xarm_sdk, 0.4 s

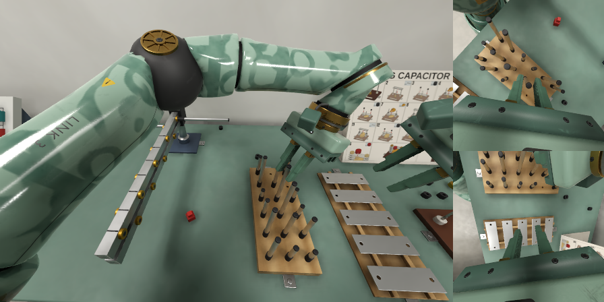R 472 -198 201, 18 19 -97, 86 45 25, 28. L 483 -34 144, -27 28 -92, 71 70 1, 23. Base. Head 17 43. Camera 212 24 432, 70 22 -68, 29 -96 0
right.set_servo_cartesian([471.7, -197.9, 201.2, 165.7, -4.9, 118.6])
right.set_gripper_position(218)
left.set_servo_cartesian([482.6, -33.7, 144.3, 179.7, -22.8, 134.8])
left.set_gripper_position(174)
base.move(0.0, 0.0, 0.0)
head.move(17.1, 43.0)

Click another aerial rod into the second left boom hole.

right.set_servo_cartesian([471.8, -197.9, 201.2, 165.7, -4.9, 118.6])
left.set_servo_cartesian([481.9, -33.3, 147.7, 179.7, -22.7, 134.8])
left.set_gripper_position(0)
base.move(0.0, 0.2, 0.0)
